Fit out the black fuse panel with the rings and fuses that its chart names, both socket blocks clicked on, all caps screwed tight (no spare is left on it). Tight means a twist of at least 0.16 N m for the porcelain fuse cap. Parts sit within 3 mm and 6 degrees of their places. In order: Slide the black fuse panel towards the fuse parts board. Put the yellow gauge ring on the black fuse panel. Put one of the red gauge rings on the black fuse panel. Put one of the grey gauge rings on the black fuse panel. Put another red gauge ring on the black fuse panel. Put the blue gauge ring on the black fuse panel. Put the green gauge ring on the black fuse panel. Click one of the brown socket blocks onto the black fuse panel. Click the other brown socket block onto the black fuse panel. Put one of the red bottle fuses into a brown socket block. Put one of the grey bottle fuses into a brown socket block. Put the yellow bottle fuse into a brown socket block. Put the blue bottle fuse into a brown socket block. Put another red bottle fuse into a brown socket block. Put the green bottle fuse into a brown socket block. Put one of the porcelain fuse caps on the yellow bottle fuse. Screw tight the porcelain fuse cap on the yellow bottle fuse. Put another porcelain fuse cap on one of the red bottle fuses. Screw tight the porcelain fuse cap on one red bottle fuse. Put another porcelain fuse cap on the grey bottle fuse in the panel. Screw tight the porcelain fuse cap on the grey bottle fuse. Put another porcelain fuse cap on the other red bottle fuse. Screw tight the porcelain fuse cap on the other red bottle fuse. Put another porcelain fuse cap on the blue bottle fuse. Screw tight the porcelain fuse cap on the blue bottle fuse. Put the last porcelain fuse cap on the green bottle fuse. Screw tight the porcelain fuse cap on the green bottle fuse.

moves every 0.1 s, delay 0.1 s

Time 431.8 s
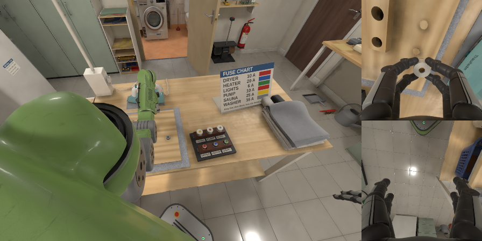C553 R650639257500600500469500595126t518426647i518574647m482574647r482426647e584602226 L458672402500600500454500589012t519514645i518486646m482487645r482514646e464623326 E537553

L545490462499461499500t499491496r500483493
L547496462499460499500
L547497463499458499500
L546497462498457500500
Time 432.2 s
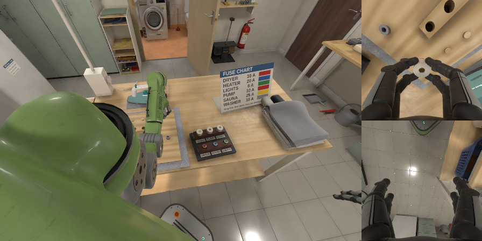C553 R650639257500600500469500595126t518426647i518574647m482574647r482426647e583602227 L474667388500600501416499554012t519514645i518486646m482487645r482514645e471630315 E537553

L546497462498456499500
L546497461499456499500
L546497461499456499500
L545496461499456500500
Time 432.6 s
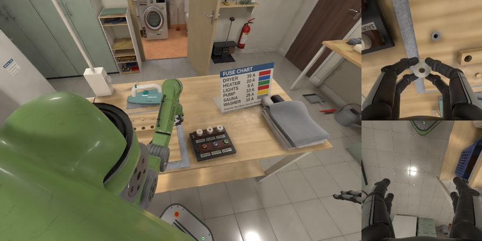C553 R650639257500600500469500595126t518426647i518574647m482574647r482426647e583602227 L493666373500600501400500495012t519514645i518486646m482487645r482514645e477632303 E537553

L545496461499457499500
L545497461499458499500
L545497461499459499500
L545497461499460499500
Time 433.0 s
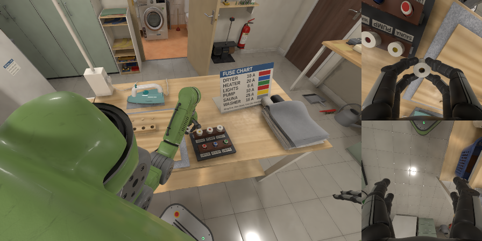C553 R650639257500600500469500595126t518426647i518574647m482574647r482426647e583602227 L512665358499600501421500439012t519514645i518486646m482487645r482514645e481630293 E537553

L543498462499463499500
L536502468499469499500
L526506476499478499500e506501494
L514505486499488499500e503500496
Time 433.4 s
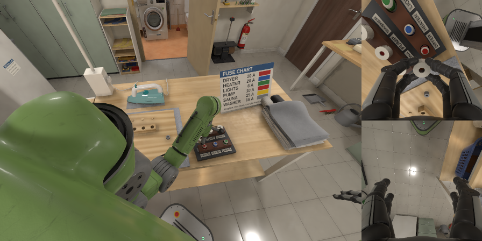C553 R650639257500600500469500595126t518426647i518574647m482574647r482426647e583602227 L529664344499600501461500408012t519514645i518486646m482487645r482514645e484630288 E537553

hold
L499500499500499500500t500493497i500515494m500511496r500486494
Lt500495498i500512495m500508497r500489496
hold
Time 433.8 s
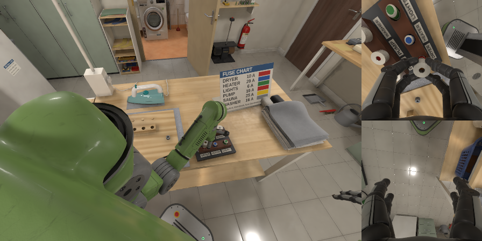C553 R650640257500600500469499595126t518426647i518574647m482574647r482426647e583602227 L533666341500600500471500404012t519514645i518486646m482487645r482514645e484630287 E537553

L499500500500500499500t499494498
hold
L499502499
L499506500
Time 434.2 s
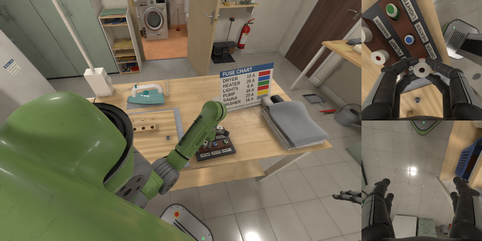C553 R650640257500600500469499595126t518426647i518574647m482574647r482426647e583602227 L533666341500600500471500404013t519515645i518486646m482487645r482514646e484630287 E537553

L499510500
L499511500e499504500
L499509499e499502500
L499506499e499501500
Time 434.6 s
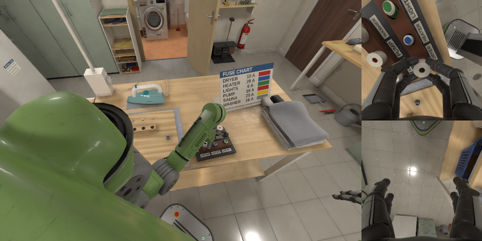C553 R650640257500600500469499595126t518426647i518574647m482574647r482426647e583602227 L533670341500600500471500404013t518515645i518486646m482487645r482514646e484633287 E537553

L498504499
L498502500
L499502500
L499502500
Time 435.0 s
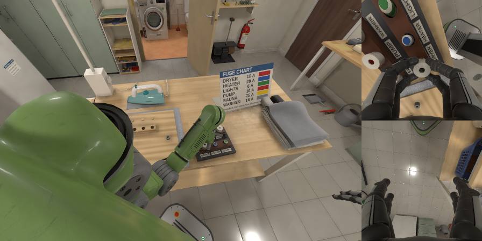C553 R650640257500600501469499595126t518426647i518574647m482574647r482426647e583602227 L533672341500600500471500404013t518515645i518486646m482487645r482514646e484633286 E537553

L499503500t500493497r501487495
Lt500491496i501514494m501510496r501485493
Lt500493497i501511496m501508497r501488495
Lt500492497i501513495m501510496r501486494
